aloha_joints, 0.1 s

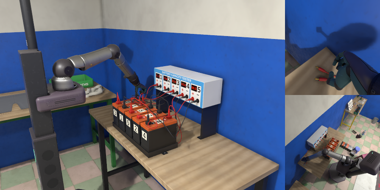R joints -14 81 22 52 -64 19 54, 720 305 877, -2 7 -100, 97 25 0, 12, tips 17 28 106, 17 66 108, 7 44 74, -10 40 66, -22 39 60. Torso joints 829. Base. Camera -217 -1295 1502, 49 81 -32, 85 -52 -2
[-0.245, 1.407, 0.392, 0.914, -1.110, 0.324, 0.940, 0.12, 0.017, 0.028, 0.106, 0.017, 0.066, 0.108, 0.007, 0.044, 0.074, -0.010, 0.040, 0.066, -0.022, 0.039, 0.060, 0.829, 0.000, 0.000, 0.000]

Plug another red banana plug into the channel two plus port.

[-0.264, 1.431, 0.393, 0.887, -1.110, 0.327, 0.938, 0.12, 0.017, 0.028, 0.106, 0.017, 0.066, 0.108, 0.007, 0.044, 0.074, -0.010, 0.040, 0.066, -0.021, 0.039, 0.059, 0.829, 0.000, 0.000, 0.000]
